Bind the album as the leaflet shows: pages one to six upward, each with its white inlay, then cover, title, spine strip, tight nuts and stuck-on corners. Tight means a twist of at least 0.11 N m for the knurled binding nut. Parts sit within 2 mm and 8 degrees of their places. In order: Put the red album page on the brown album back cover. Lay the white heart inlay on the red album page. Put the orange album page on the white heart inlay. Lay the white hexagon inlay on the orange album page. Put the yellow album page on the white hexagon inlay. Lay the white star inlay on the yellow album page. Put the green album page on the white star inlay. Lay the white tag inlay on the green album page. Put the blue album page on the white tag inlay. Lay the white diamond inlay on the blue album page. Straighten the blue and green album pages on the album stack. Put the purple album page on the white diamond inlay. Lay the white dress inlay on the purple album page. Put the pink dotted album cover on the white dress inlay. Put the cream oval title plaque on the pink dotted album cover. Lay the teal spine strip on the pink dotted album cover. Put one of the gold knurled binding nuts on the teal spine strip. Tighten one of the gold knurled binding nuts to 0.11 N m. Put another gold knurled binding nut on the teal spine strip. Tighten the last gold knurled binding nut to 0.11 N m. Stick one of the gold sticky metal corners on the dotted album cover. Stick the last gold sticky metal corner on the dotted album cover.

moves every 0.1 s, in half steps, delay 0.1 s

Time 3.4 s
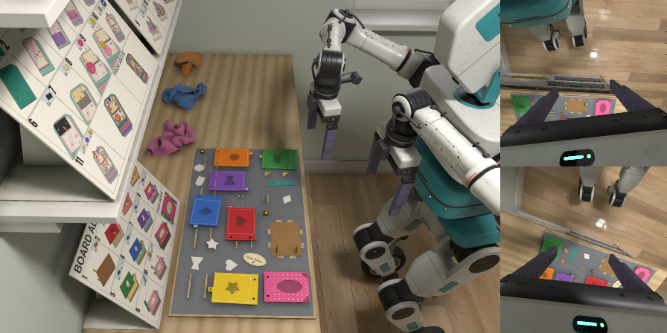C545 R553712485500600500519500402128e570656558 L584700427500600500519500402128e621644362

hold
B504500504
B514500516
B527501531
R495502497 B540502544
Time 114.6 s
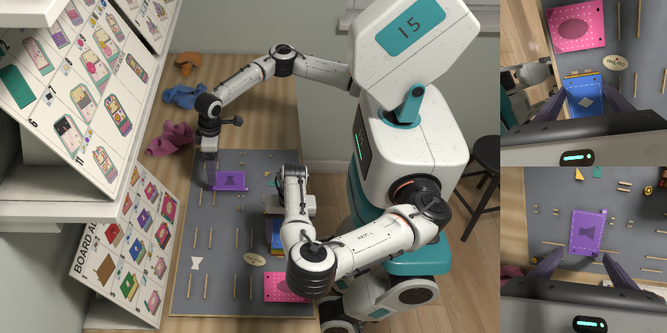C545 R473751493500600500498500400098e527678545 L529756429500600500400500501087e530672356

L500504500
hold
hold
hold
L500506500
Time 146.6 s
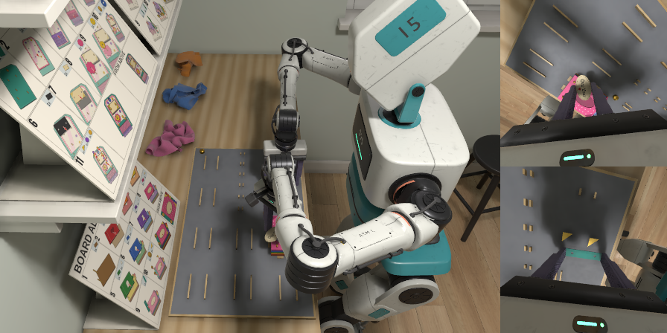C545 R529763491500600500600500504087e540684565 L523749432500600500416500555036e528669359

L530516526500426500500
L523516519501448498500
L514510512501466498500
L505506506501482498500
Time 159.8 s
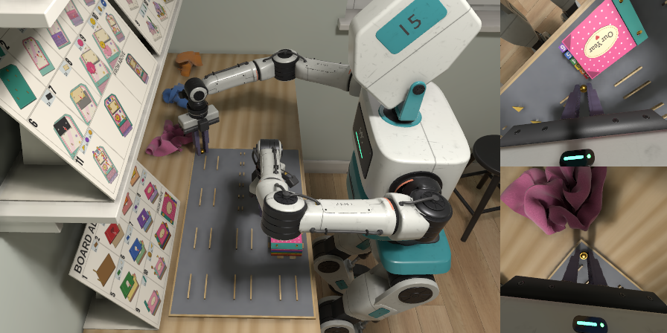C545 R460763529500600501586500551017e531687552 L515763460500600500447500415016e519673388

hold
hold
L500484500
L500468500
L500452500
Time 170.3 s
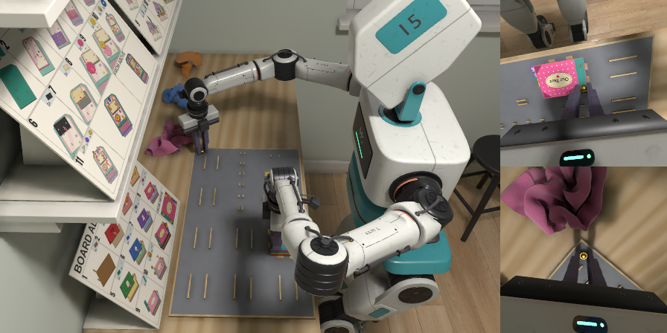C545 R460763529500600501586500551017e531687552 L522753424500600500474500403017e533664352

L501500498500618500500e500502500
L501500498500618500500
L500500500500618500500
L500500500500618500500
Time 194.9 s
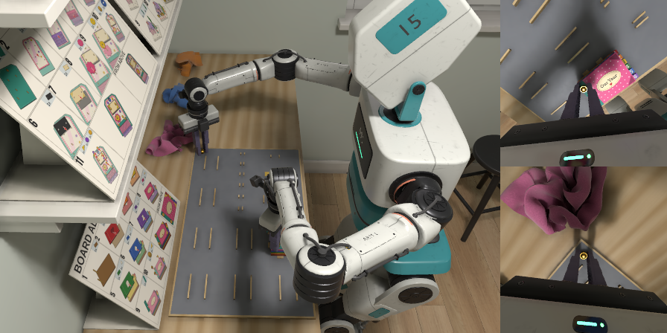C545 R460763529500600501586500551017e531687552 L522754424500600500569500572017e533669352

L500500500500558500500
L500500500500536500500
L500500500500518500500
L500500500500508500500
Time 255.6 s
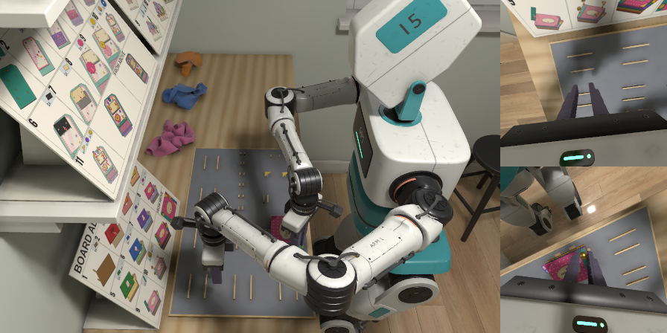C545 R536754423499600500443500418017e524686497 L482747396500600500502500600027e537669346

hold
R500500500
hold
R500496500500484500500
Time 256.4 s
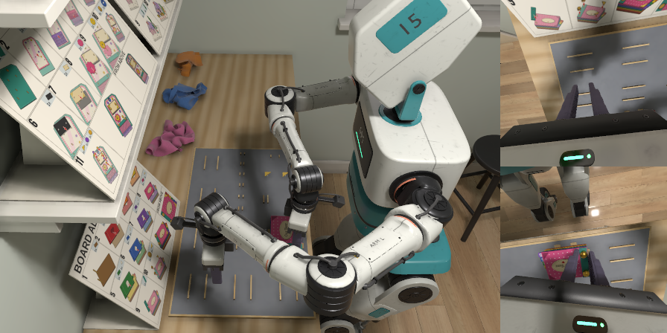C545 R536751423500600500486500401024e524685498 L482747396500600500502500600027e537669346

R498494499500420500500e499488502
R500498500500444500488
R502500501500474500500
hold
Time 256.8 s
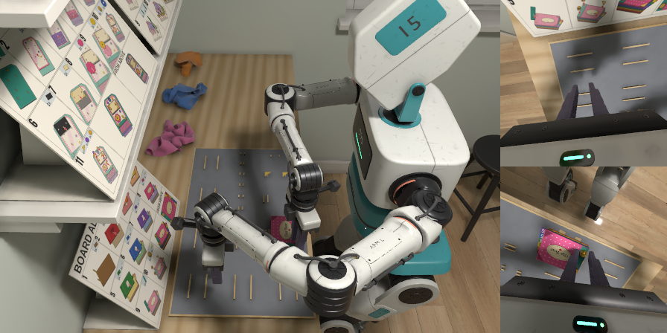C545 R536750423500600499529499404024e523683498 L482747396500600500502500600027e537670346

hold
hold
hold
R500502500
R500506500
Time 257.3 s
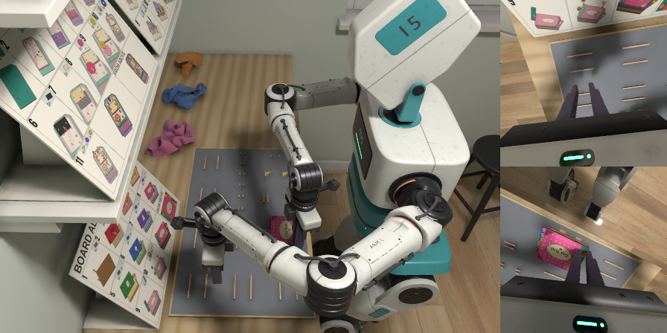C545 R536750423500600499529499404012e523683498 L482747396500600500502500600027e537670346

R500510500
R500514500
R500520500
R500528500
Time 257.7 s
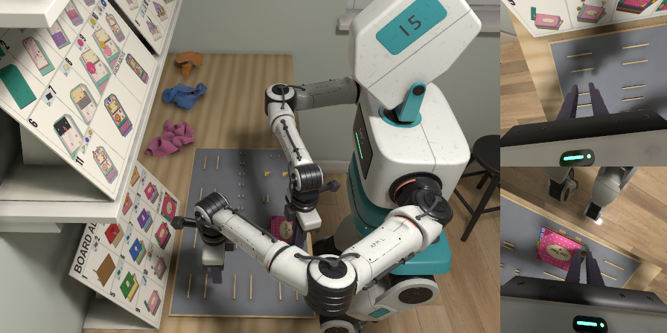C545 R536751423499600499528499404012e523684498 L482747396500600500502500600027e537670346

R500532500501500498500
hold
R499532502
hold
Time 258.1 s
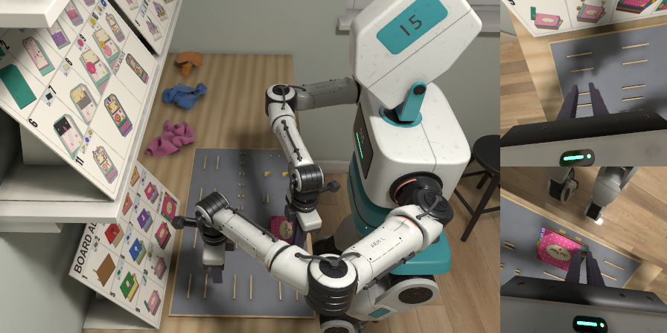C545 R536751423499600500528500404013e524684497 L482747396500600500502500600027e537670346

hold
R499532502501520498500
R499532502501542498500
R500532500498558499500
R500532500498566499500
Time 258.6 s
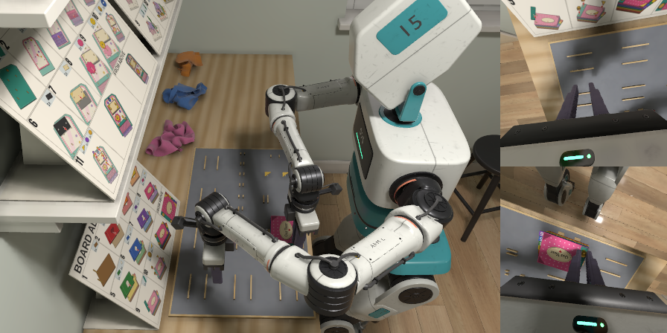C545 R536751423499600500508500400014e524684497 L482747396500600500502500600027e537670346

R503530500500570497500
R503530500500570497500
R501530498498560499497
R500530500500546500500e500512503
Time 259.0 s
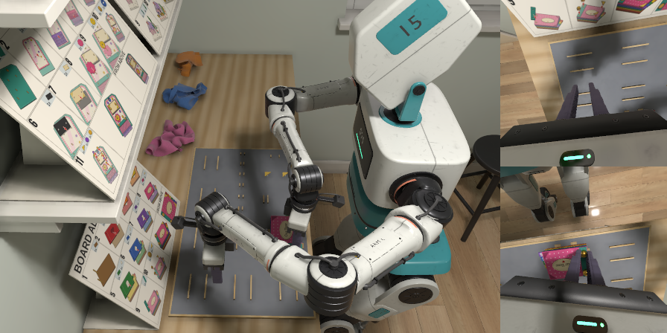C545 R536751423499600500463500407014e524685497 L482747396500600500502500600027e537670346

R500530500500528500500e500510503
R500530500500514500500e500514503
Re500516503
hold
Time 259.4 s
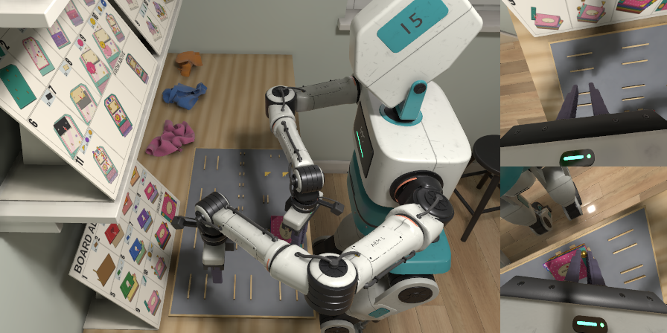C545 R536751423499600500443499418014e524685497 L482747396500600500502500600027e537669346

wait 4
R500522500
R500516500
R500506500
R500500500
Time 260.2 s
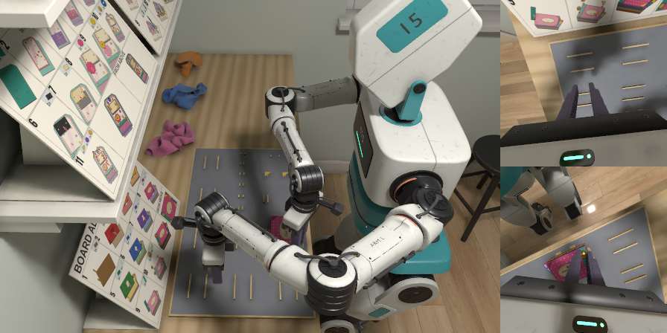C545 R536751423499600500443500418014e524685497 L482747396500600500502500600027e537669346

R500500500
hold
hold
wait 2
R500500500500456500504 L500500500
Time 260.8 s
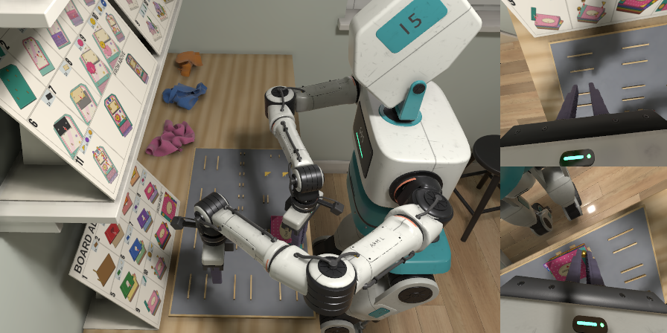C545 R536751423499600500443500418012e524685497 L482747396500600500502500600027e537669346

R498500499500410500500
R498500499500394500500
R500500500500400500500
R501500498500430500500
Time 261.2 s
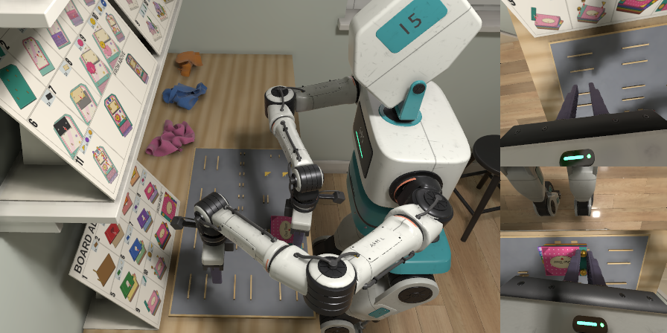C545 R536751423499600500493500400016e524685497 L482747396500600500502500600027e537669346

R501500498500462500500
R500504500500484500500
R500508500
R500512500
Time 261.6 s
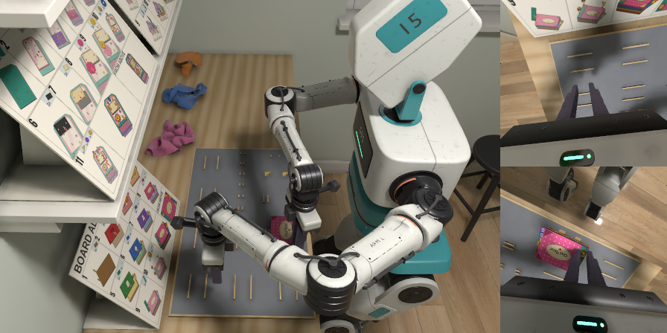C545 R536751423499600499528499404016e524685498 L482747396500600500502500600027e537669346

R501516498
R500526500e500502500
R500534500501500498484e501512498
R500536500e501516498
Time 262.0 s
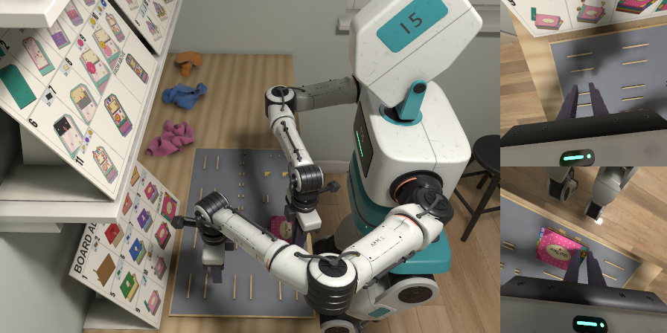C545 R536752423499600499528500404016e524685497 L482747396500600500502500600027e537669346

Re500518503
hold
hold
hold
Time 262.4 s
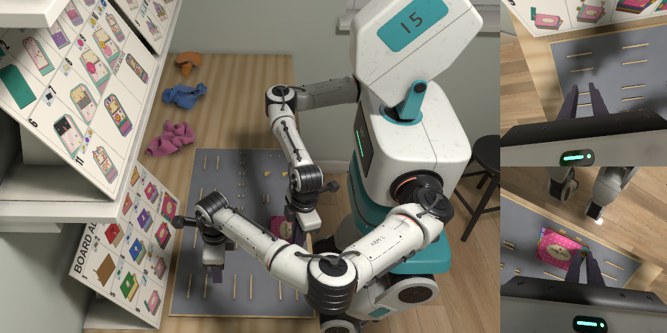C545 R536751423499600499529500404013e524685497 L482747397500600500502500600027e537669346

R501536498500520500500
R501536498500542500500
R501536498500558497500
R501536498500568497500
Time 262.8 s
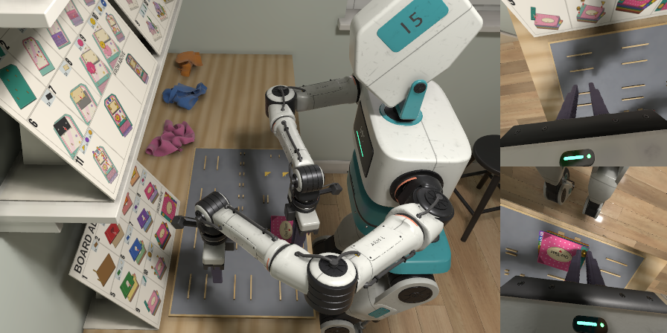C545 R536751423498600500508500400013e524685497 L482747396500600500502500600027e537669346

R501536498498572499500
R501536498498570499500e501516498
R500536497500558497500
R498536499501546498500
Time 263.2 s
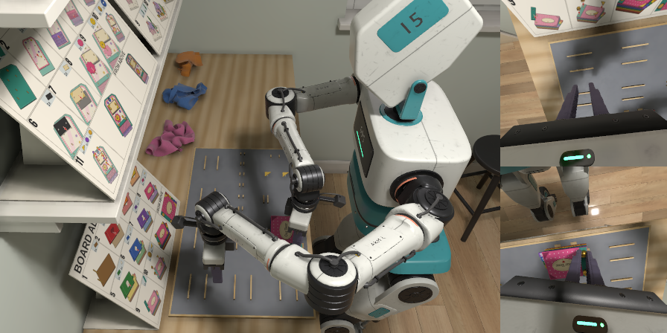C545 R536751423499600500459499409012e524686497 L482747396500600500502500600027e537669346

R498538499500530500500
R497542500500514500500
R497540500498506499500
hold
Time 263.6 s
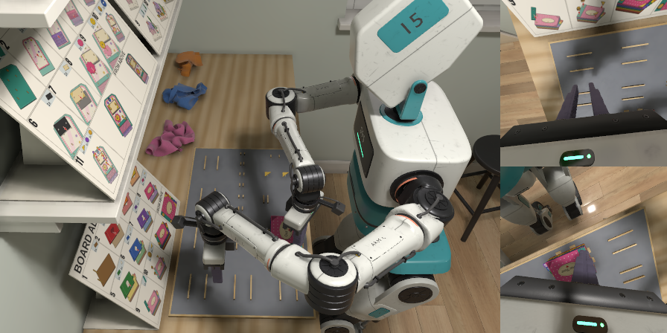C545 R536751423499600500444499417000e524686497 L482747396500600500502500600027e537669346

hold
R497502498500500500500
hold
hold
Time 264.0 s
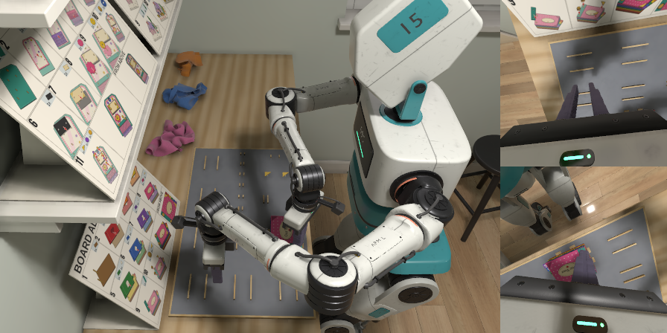C545 R536750423498600500443499418000e524686497 L482747396500600500502500600027e537669346

hold
hold
hold
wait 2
R502504501501500498524
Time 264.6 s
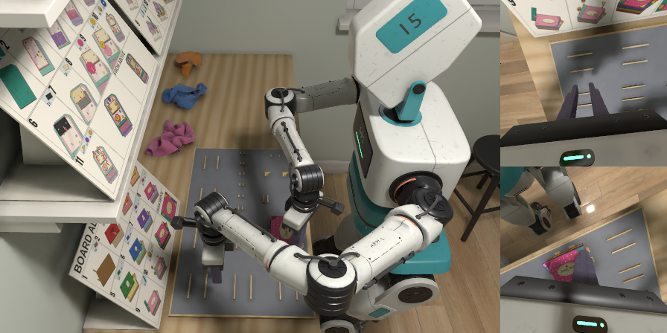C545 R536751423498600499443498418000e524686497 L482747396500600500502500600027e537669346

hold
hold
hold
hold
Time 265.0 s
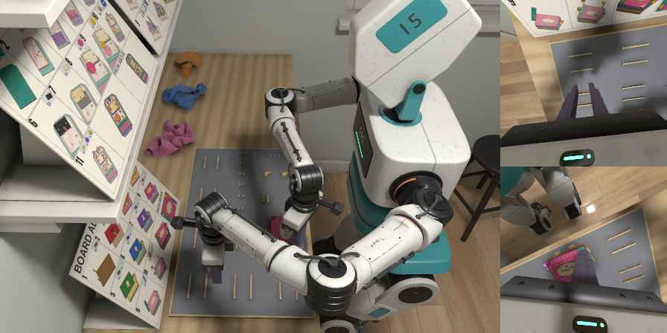C545 R536751422499600499443499418017e524686497 L482747396500600500502500600027e537669346

hold
hold
hold
R499498502500460500491
R500498503500420500500
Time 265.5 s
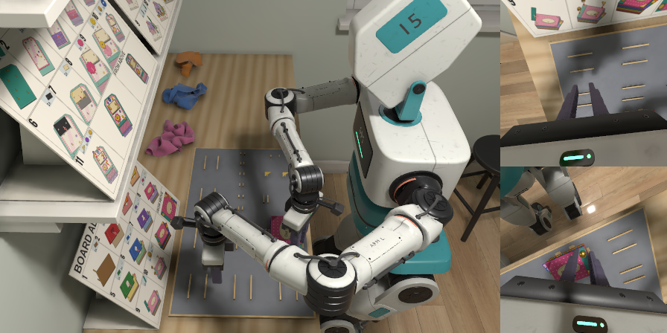C545 R536751423499600500447499415024e524686497 L482747396500600500502500600027e537669346

R502498501500408500500
R502500501500412500500
R500500500500436500500
R500502500500466500500
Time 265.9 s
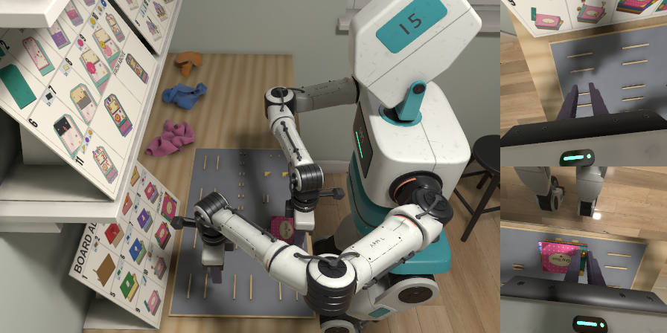C545 R536751423499600499510499400015e524686498 L482747396500600500502500600027e537669346

R500506500500486500500
R500510500
R500514500e500500500
R500520500
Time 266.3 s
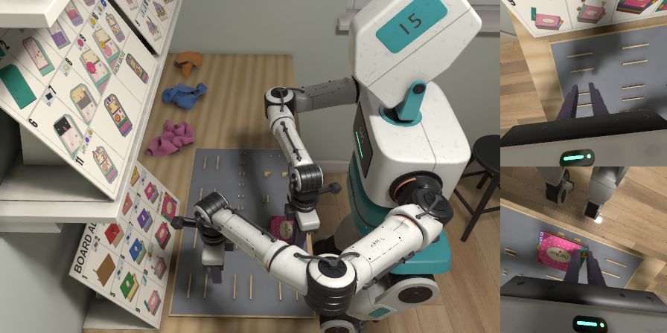C545 R536751423499600499520499402016e524686498 L482747396500600500502500600027e537669346

R500530500
R500538500
R500542500
R500544500501502498494
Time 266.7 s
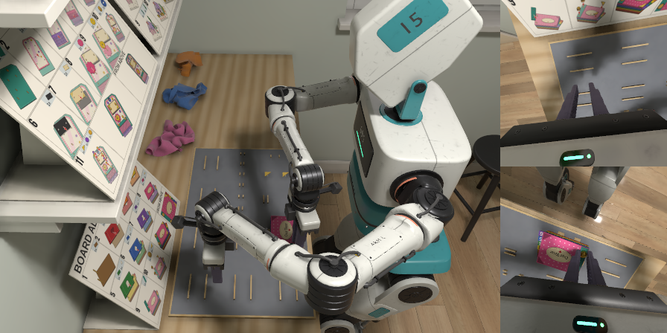C545 R536752423498600499520499402016e524685498 L482747396500600500502500600027e537669346

hold
hold
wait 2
R500544500500500497506
R500544500500500497504
